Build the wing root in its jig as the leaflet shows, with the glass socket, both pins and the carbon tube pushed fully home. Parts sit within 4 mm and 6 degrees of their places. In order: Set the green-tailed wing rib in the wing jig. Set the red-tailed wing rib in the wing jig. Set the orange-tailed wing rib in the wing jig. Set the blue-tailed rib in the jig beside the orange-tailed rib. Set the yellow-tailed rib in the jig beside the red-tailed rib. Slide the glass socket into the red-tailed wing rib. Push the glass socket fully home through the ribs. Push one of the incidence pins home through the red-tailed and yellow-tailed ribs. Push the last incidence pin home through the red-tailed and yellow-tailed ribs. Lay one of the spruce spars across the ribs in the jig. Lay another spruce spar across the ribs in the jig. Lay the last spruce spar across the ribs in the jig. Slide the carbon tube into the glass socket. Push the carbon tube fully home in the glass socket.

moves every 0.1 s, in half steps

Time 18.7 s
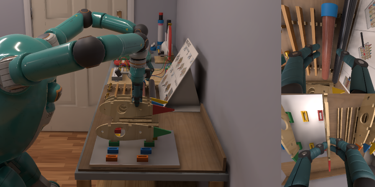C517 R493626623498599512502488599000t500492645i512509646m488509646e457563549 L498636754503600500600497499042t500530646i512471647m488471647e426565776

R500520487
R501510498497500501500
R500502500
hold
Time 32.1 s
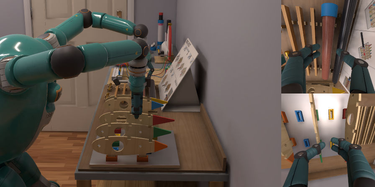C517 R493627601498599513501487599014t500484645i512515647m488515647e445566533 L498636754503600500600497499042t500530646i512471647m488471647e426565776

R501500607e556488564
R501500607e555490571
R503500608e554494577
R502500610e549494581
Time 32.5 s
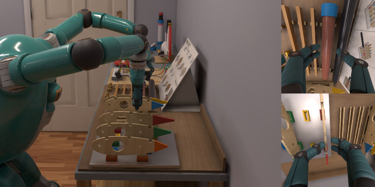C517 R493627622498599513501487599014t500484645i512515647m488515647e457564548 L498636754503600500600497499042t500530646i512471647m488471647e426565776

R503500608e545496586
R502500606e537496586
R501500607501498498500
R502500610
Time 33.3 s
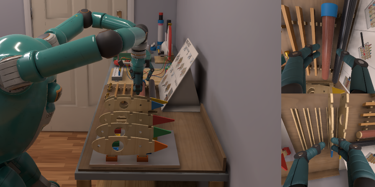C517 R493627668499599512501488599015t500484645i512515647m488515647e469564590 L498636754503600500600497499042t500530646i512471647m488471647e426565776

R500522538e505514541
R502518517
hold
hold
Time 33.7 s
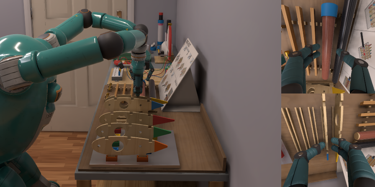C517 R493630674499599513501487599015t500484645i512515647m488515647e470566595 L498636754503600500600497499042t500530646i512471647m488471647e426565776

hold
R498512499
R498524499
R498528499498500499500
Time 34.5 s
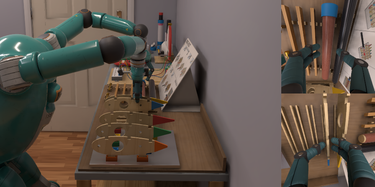C517 R492638674500599512500488599015t500484645i512515647m488515647e471569595 L498636754503600500600497499042t500530646i512471647m488471647e426565776

hold
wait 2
Rt500504500i500495500m500495500
hold
Ri500495500m500495500
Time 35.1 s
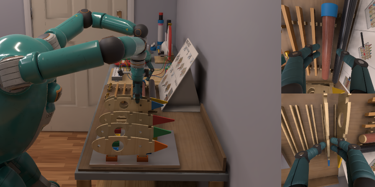C517 R493638674500599512500488599011t500486645i512513647m488513647e471570595 L498636754503600500600497499042t500530646i512471647m488471647e426565776

Rt500504501i500495500m500495500
Rt500504501i500495500m500495500
Rt500499500i500495500m500495500
Rt500506497i500495498m500495498
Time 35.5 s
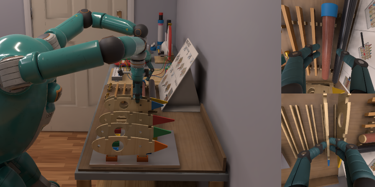C517 R493638674500599512500488599004t500488646i512509647m488509647e471569595 L498636754503600500600497499042t500530646i512471647m488471647e426565776

Rt500518490i500487493m500487493
Rt500529483i500480489m500481489
Rt500530481i500478488m500479488
R500488500t500529482i500478488
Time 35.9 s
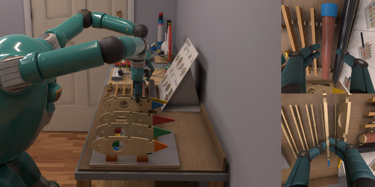C517 R493638674500599512500488599000t500490645i512507646m488507646e471570595 L498636754503600500600497499042t500530646i512471647m488471647e426565776

R500470500m500478488
R500444500
R498422499e487456500
R497408496
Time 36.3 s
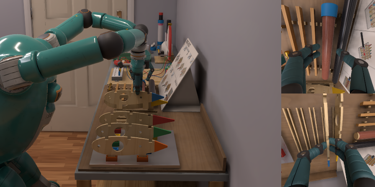C517 R493627673500599512500488599000t500491645i512507646m488507646e469564594 L498636754503600500600497499042t500530646i512471647m488471647e426566776

R498402492
R499420468
R500458429e491478433
R499484402e490488406
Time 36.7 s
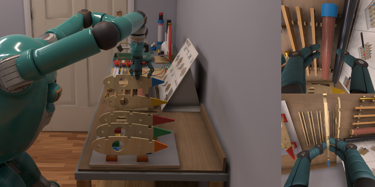C517 R492611666500599512500488599000t500491645i512507646m488507646e466556588 L498636754503600500600497499042t500530646i512471647m488471647e426566776

R499498393e486496399
R498502394e482502404
R497502396499500502500e477506408
R497502396e471506411
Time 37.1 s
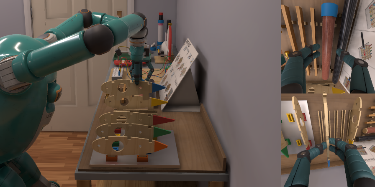C517 R492610645500599512501488599000t500491645i512507646m488507646e462556566 L498636754503600500600497499042t500530646i512471647m488471647e426566776

R498498394499500502500e466506416
R498500394e461506420
R500500395
R500502395499500502500
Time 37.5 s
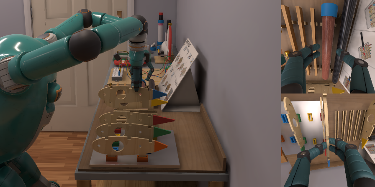C517 R492610619499599512501488599000t500491645i512507646m488507646e454558547 L498636754503600500600497499042t500530646i512471647m488471647e426565776

R498502394
R497500396
R499500397e449506447
R499500397499502502500
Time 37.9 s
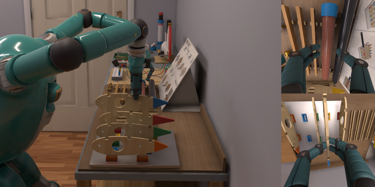C517 R492610596498599513501487599000t500491645i512507646m488507646e443561533 L498636754503600500600497499042t500530646i512471647m488471647e426565776

R498500399
R500512411497500501500
R500534436
R500556466
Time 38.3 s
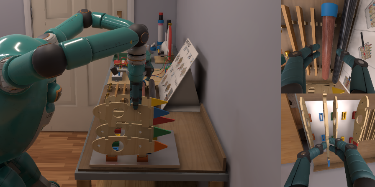C517 R492614577498599512501488599000t500491645i512507646m488507646e434564525 L498636754503600500600497499042t500530646i512471647m488471647e426565776

R500568487
R502566496e500512496
R500552500
R499532502
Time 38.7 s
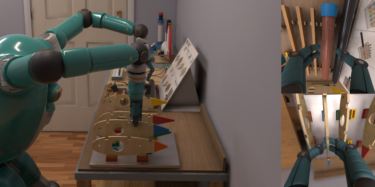C517 R492627575498599512501489599000t500491645i512507646m488507646e433567523 L498636754503600500600497499042t500530646i512471647m488471647e426565776

R499514502
hold
hold
R500500500
R503504499
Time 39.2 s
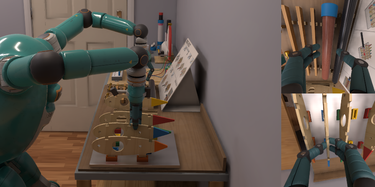C517 R492629576498599512501489599000t500491645i512507646m488507646e433568523 L498636754503600500600497499042t500530646i512471647m488471647e426565776

R504508500
R504510502
R502510501
R500512500
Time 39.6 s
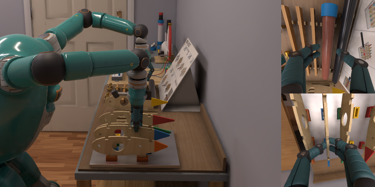C517 R493632576498599511501489599000t500491645i512507646m488507646e434569523 L498636754503600500600497499042t500530646i512471647m488471647e426565776

R500512500
R500510500
R500510500
R500512500
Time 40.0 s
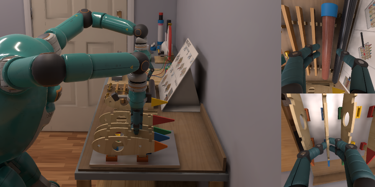C517 R493634576498599512501488599000t500491645i512507646m488507646e434569523 L498636754503600500600497499042t500530646i512471647m488471647e426565776

R500508500
R500504500
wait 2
Rt500522488i500482491m500483491
Rt500508497i500494498m500494498
Rt500499500i500501500m500501500
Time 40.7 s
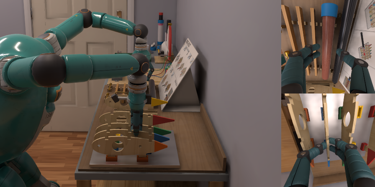C517 R493635576498599512501489599001t500490645i512508647m488508646e434570523 L498636754503600500600497499042t500530646i512471647m488471647e426565776

Rt500498500i500502500m500502500
Rt500497500i500503500m500503500
Rt500496500i500504500m500504500
Rt500495500i500506500m500505500
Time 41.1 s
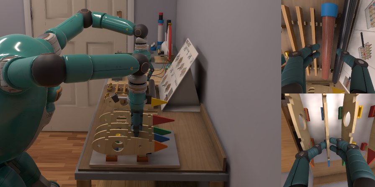C517 R493635576498599512501489599009t500486645i512512647m488512646e434570523 L498636754503600500600497499042t500530646i512471647m488471647e426565776

Rt500497500
Rm500503500
hold
R500496500
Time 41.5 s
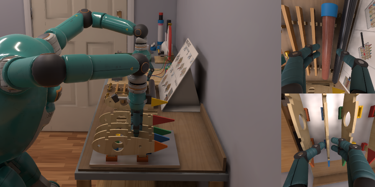C517 R493635576498599512501489599015t500483645i512516647m488515647e434570523 L498636754503600500600497499042t500530646i512471647m488471647e426565776

R500480500
R500464504
R499462522
R501468544
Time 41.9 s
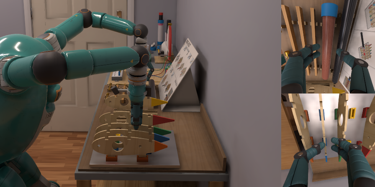C517 R493629578498599512501488599015t500483645i512516647m488515647e435568524 L498636754503600500600497499042t500530646i512471647m488471647e426565776

R503482570e536484531
R502494590
R499498602
R502500606
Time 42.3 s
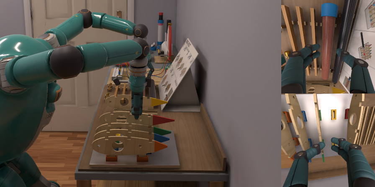C517 R493626599498599511501489599015t500483645i512516647m488515647e444566532 L498636754503600500600497499042t500530646i512471647m488471647e426566776

R502500606501500498500
R503500604e551492562
R501500603e549488570
R500500605e548492576
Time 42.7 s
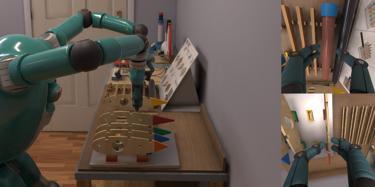C517 R493626622498599511501489599015t500483645i512516647m488515647e456564547 L498636754503600500600497499042t500530646i512471647m488471647e426565776

R503500604e546500579
R502500606503500499500e539496583
R500498605
R500498605
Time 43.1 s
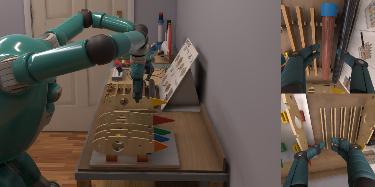C517 R493626645498599512501488599015t500483645i512516647m488515647e465564565 L498636754503600500600497499042t500530646i512471647m488471647e426565776

R503500604
R502500606e517498595
R502500606
R501498603503500499500
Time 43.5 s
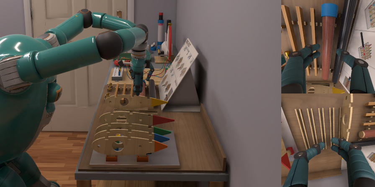C517 R493627668498599512501488599015t500483645i512516647m488515647e469564587 L498636754503600500600497499042t500530646i512471647m488471647e426565776

R500500596
R501502582
R501512557e494508553
R502522530e497508530
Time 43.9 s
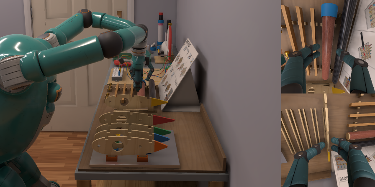C517 R493628684499599513501487599015t500483645i512516647m488515647e469567604 L498636754503600500600497499042t500530646i512471647m488471647e426565776

R501516510
R501508503
hold
hold
R498514499501498498500
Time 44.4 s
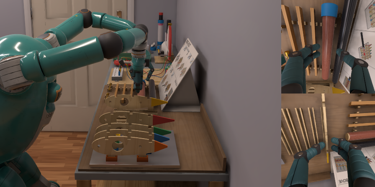C517 R493630685499599513501487599015t500483645i512516647m488515647e469568606 L498636754503600500600497499042t500530646i512471647m488471647e426565776

R498526499
R498528499
R500524500
R500524500
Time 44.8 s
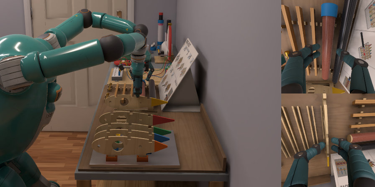C517 R493635684499599513500487599015t500483645i512516647m488515647e470570605 L498636754503600500600497499042t500530646i512471647m488471647e426565776

R500520500
R500512500
hold
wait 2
Rt500504500i500494500m500495500
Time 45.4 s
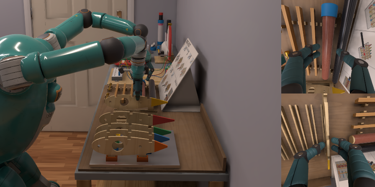C517 R493638684499599513500487599015t500483645i512516647m488515647e470572605 L498636754503600500600497499042t500530646i512471647m488471647e426565776

hold
Rt500504500i500494500m500495500
Rt500504500i500494499m500495500
Rt500504500i500494500m500495500
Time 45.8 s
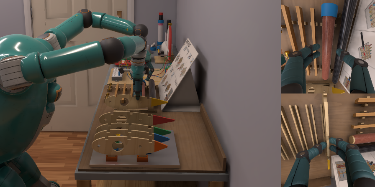C517 R493638684499599513500487599006t500488645i512510647m488511647e470572605 L498636754503600500600497499042t500530646i512471647m488471647e426565776

Rt500499500i500499500m500495500
Rt500505498i500496498m500496498
Rt500517491i500487493m500488493
Rt500528484i500479489m500481489
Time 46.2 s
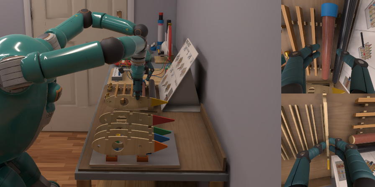C517 R493638684499599513500487599002t500489645i512507646m488507646e470572605 L498636754503600500600497499042t500530646i512471647m488471647e426565776

Rt500529482i500477488m500478488
R500488500
R498468499i500477488
R498442499e490464497
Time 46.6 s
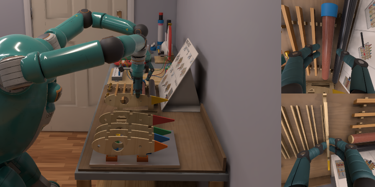C517 R493635684499599513500487599000t500490644i512507646m488507646e470571605 L498636754503600500600497499042t500530646i512471647m488471647e426565776

R497418501
R499406497
R498402487498500499500
R499420461
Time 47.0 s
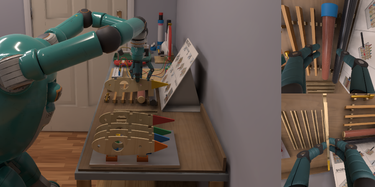C517 R492616683500599513500487599000t500490644i512507646m488507646e467561604 L498636754503600500600497499042t500530646i512471647m488471647e426565776

R498458424e497470426
R499488397e500482400
R498498390499500502500e497492396
R499500393
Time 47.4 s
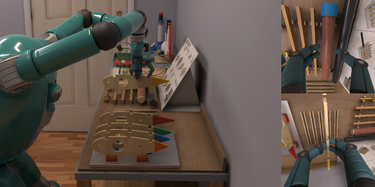C517 R492610663500599513500487599000t500490644i512507646m488507646e466557585 L498636754503600500600497499042t500530646i512471647m488471647e426565776

R499500393
R500502391
R499500393496500503500e473504411
R497500392e467502414
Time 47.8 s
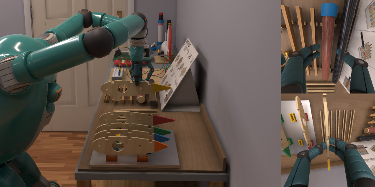C517 R492610640499599512501488599000t500490644i512507646m488507646e462558563 L498636754503600500600497499042t500530646i512471647m488471647e426565776

R499498393e462504416
R498500394499500502500e459506421
R498502394e456508426
R499510409
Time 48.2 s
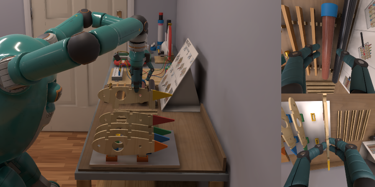C517 R492610616499599512501488599000t500490644i512507646m488507646e453559545 L498636754503600500600497499042t500530646i512471647m488471647e426565776

R500532429
R501554457497500501500
R502568483
R501566498
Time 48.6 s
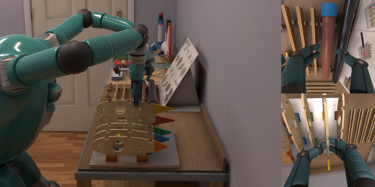C517 R492621605498599511501489599000t500490644i512507646m488507646e449565538 L498636754503600500600497499042t500530646i512471647m488471647e426565776

R501554503
R502534501e503508499
R500514500e500500500
Re498498499
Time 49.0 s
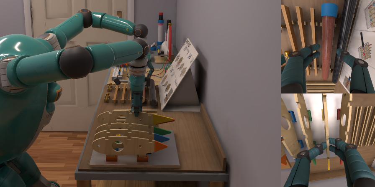C517 R492629606498599511501489599000t500490644i512507646m488507646e450567537 L498636754503600500600497499042t500530646i512471647m488471647e426565776

hold
hold
R500502500
R502508501502500501500
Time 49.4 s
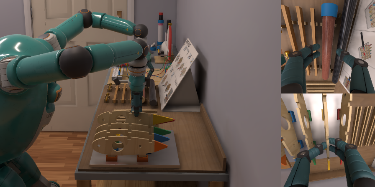C517 R492629606498599511501489599000t500490644i512507646m488507646e450567537 L498636754503600500600497499042t500530646i512471647m488471647e426566776

R503510504501500503500
R503510504
R502510501t500527484i500477487m500479489
R501512498
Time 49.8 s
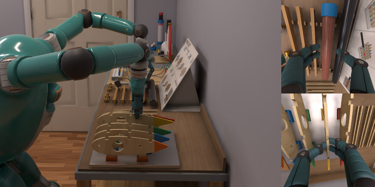C517 R493631606497599511501489599000t500490644i512507646m488507646e451568538 L498636754503600500600497499042t500530646i512471647m488471647e426566776

R500512500
R500512500
R500510500
R500510500502500501500
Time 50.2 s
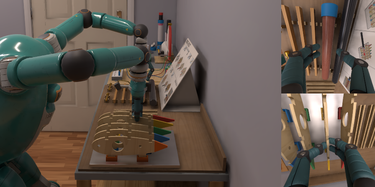C517 R493634606497599511501489599000t500490644i512507646m488507646e451570538 L498636754503600500600497499042t500530646i512471647m488471647e426566776

R500510500
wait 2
Rt500525486i500479488m500481490
Rt500512494i500490495m500491496
Rt500499500i500501500m500501500
Rt500498500i500502500m500502500
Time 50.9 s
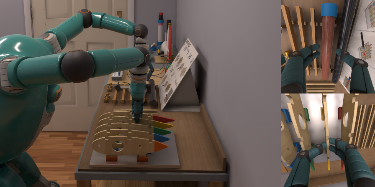C517 R493635606497599512501488599002t500489645i512508646m488508646e451570537 L498636754503600500600497499042t500530646i512471647m488471647e426566776

Rt500497500i500503500m500503500
Rt500497500i500503500m500503500
Rt500497500i500503500m500503500
Ri500505500m500504500
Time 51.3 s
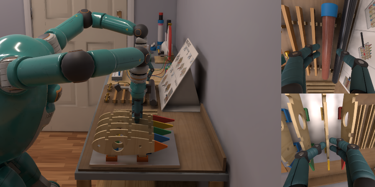C517 R493635606497599512501488599008t500486645i512511647m488511646e451570537 L498636754503600500600497499042t500530646i512471647m488471647e426566776

hold
Rm500503500
hold
R500488500t500499500 L498510499
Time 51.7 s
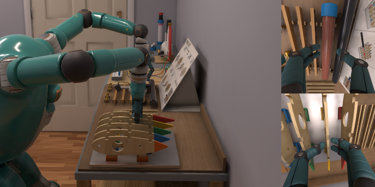C517 R493635606497599512501488599014t500484645i512515647m488515646e451570537 L498636754503600500600497499042t500530646i512471647m488471647e426566776

R498470499t500499501 L497526501
R492458493 L496532500501502498500
R481454485498500499500 L497532501
R461462472496500500500e466476475 L497530501
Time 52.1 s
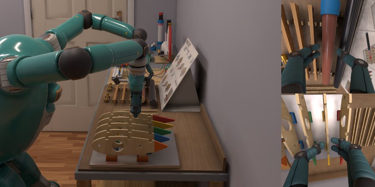C517 R491627604497599512501488599015t500483646i512515647m488515646e449567536 L497642754504600501600496498042t500530646i512471647m488471647e427567777

R443470458494500499500e450478462 L500526500
R433474448494500499500e439484453 L501524498
R428474443496500500500 L500522500
R426474444495500502500 L500514500
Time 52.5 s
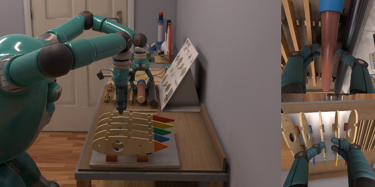C517 R477620593498600508501492600015t500483646i512515647m488515646e436564526 L497647754504600500600496498042t500530646i512471647m488471647e428568776

R426474444493500501500
R426472444493500501500
R425472441493500501500
R429474446493500501500
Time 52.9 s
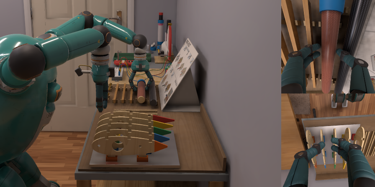C517 R461614581499600503501497600015t500483646i512515647m488515646e418563517 L497648754504600500600496498042t500530646i512471647m488471647e428568776

R439478453
R454482464497500501500
R466488475497500501500
R481494485497500501500
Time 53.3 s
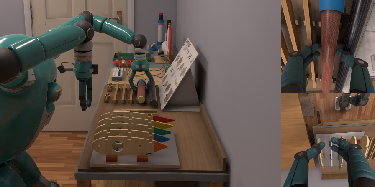C517 R450610572499600500501500600015t500483646i512515647m488515646e405565513 L497648754504600500600496498042t500530646i512471647m488471647e428568776

hold
hold
hold
R500500500 Lt500497500i500502500m500502500
